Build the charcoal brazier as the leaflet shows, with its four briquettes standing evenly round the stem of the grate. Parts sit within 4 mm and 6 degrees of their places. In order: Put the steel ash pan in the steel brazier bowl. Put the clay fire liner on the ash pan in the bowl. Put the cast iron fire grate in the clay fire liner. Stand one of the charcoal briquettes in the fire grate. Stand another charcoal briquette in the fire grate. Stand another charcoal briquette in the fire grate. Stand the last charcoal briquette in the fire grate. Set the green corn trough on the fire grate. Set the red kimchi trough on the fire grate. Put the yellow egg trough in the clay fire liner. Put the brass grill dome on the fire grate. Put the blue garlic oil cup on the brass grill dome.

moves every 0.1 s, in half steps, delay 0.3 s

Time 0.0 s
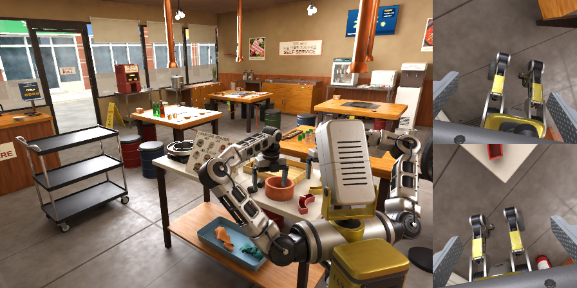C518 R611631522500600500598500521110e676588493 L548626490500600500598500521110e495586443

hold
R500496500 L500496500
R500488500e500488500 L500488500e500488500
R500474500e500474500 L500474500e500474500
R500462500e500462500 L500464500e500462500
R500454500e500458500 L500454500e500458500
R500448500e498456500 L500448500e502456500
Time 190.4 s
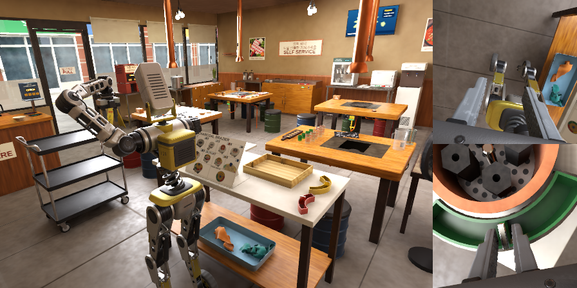C518 R404666753532595498498499400018e438609704 L353584612500600501567500574046e339543542

R500430500
R500440500
R500456500
R500472500
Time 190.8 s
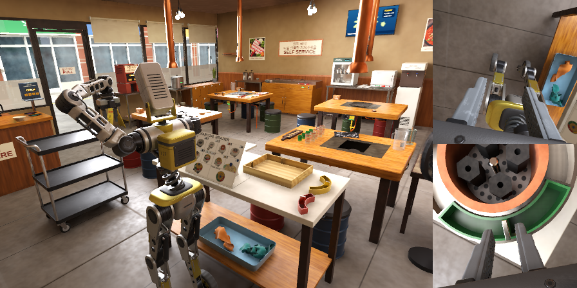C518 R404655753531595499498499400028e439605704 L353584612500600501567500574046e339543542

R500486500
hold
hold
hold
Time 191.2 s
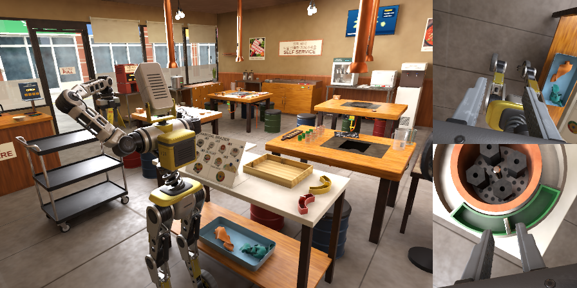C518 R404646754531595498497499400028e439601705 L353584612500600501567500574046e339543542

B500500497
B500500488
B500500476
R504500501 B500500465
L502500502 B500500454
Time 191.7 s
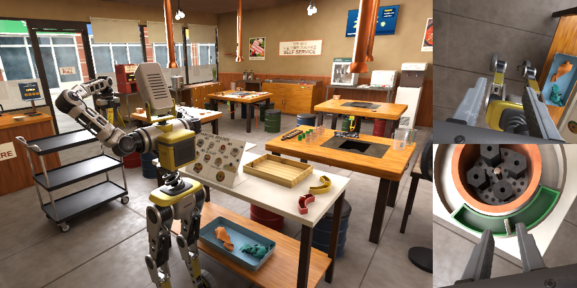C518 R405646754532595498497499400028e439600705 L353584612500600501568500574046e339543542

B500500444
R502502500 B500500436
B500500430
R502500500 B500500426
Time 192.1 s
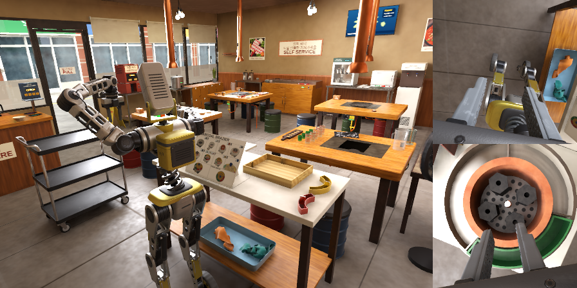C518 R425646756531595495485499401028e451601704 L357584621500600501576500565046e336543551

B500500423
B500500421
L502500500 B500500422
B500500425
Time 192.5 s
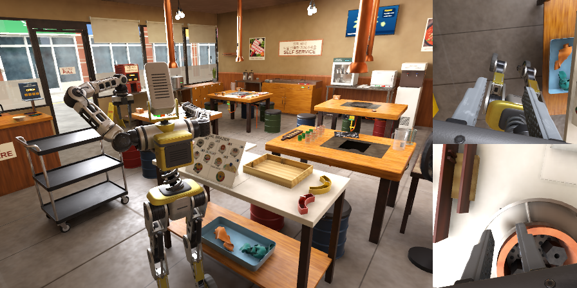C518 R467646753529595487462499407028e482601695 L368584639500600501589500545046e330543578

B500500429
B500500435
L498500500 B500500444
B500500453
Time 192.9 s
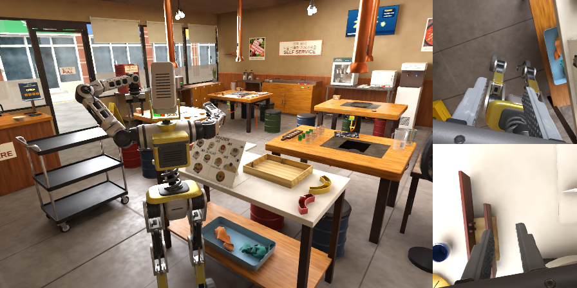C518 R500646743526595482444499417028e500601685 L381584651500600501596500527046e331542597

R498500500 B500500463
B500500474
R498500502 L498500500 B500500487
R496500501
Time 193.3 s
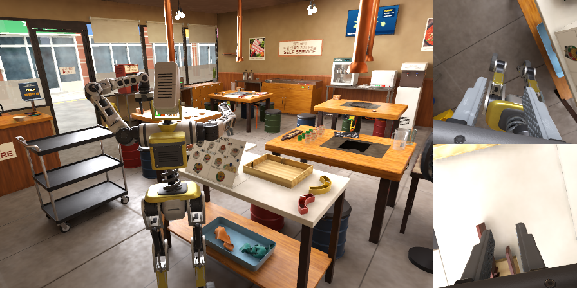C518 R526646730522595478431499428028e519601670 L393584659500600501600500510046e335543617

hold
hold
R502500500
hold
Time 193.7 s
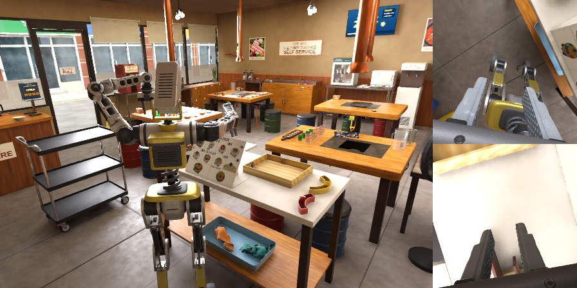C518 R529646728522595477429499429028e521601668 L394584660500600501600500507046e336543619

hold
hold
R506496493
R514492483
R531492462502500502500
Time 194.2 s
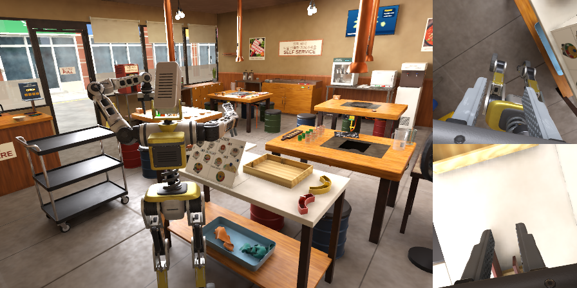C518 R529646728522595477429499429028e520601669 L394584660500600501600500508046e336543619

R546494443502498502500
R561494419503498503500e604506421
R567498402503498505500e609494399
R570500391503496505500
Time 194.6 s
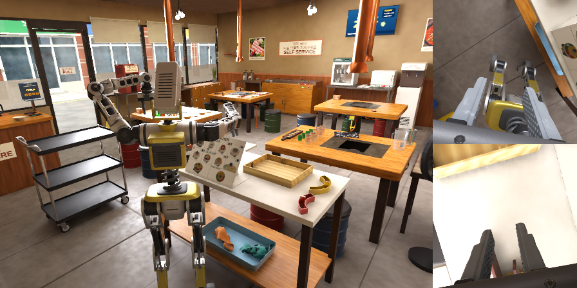C518 R534645722521595478430499429028e532602661 L394584660500600501600500507046e336543619

R566502388503496505500
R564504389503496505500
R562506389503496507500
R558508386503496507500
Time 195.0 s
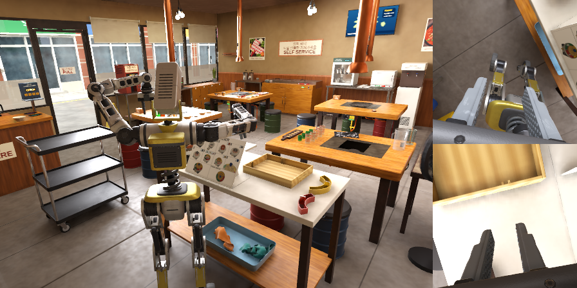C518 R548644701520596481432500427028e553602638 L394584660500600501600500507046e336543619

R555508383503498505500
R555510383505496505500
R553512385505496507500
R553512385505496507500
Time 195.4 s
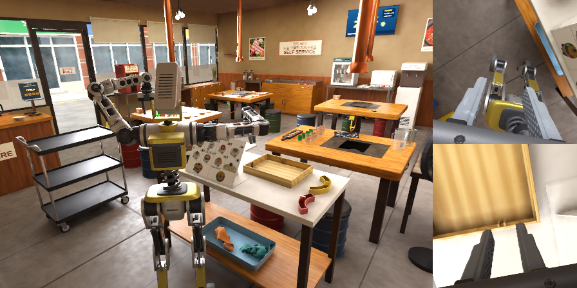C518 R560646677517597485434500425028e563599611 L394584660500600501600500507046e336543619

R553514385505496507500
R553516385505494507500
R555518385503494505500
R554518387503496505500
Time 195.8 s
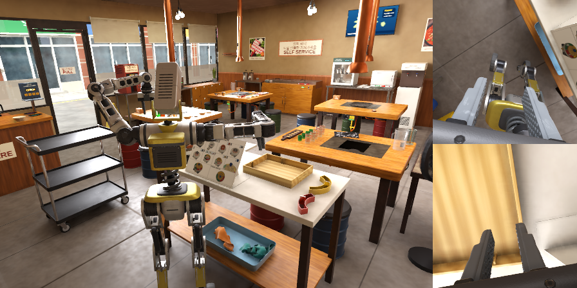C518 R572648652513599489436500423028e561591583 L394584660500600501600500507046e336543619

R554518387505496507500e458498421
R556520388505496507500e459506429
R556522388505496505500e460510440
R554524387503496505500e462512448
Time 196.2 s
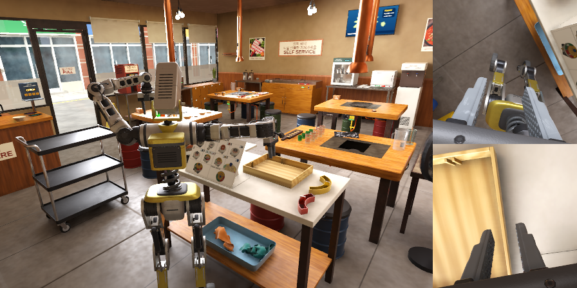C518 R582652631510599492439500421028e554588567 L394584660500600501600500507046e336543619

R552524387503496505500
R547526390503496505500
R545526393503496503500
R539526400502496502500
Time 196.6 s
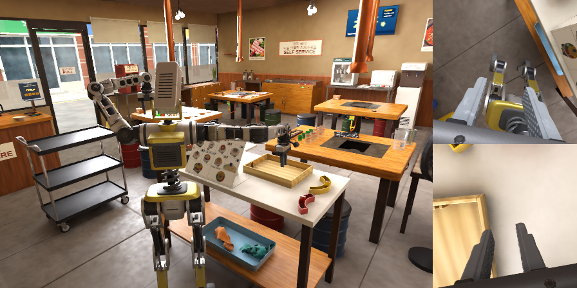C518 R594656606505600496442500419028e546590553 L394584660500600501600500507046e336543619

R535528407502496502500
R528530422502498502500
R520530439502498502500
R513526462
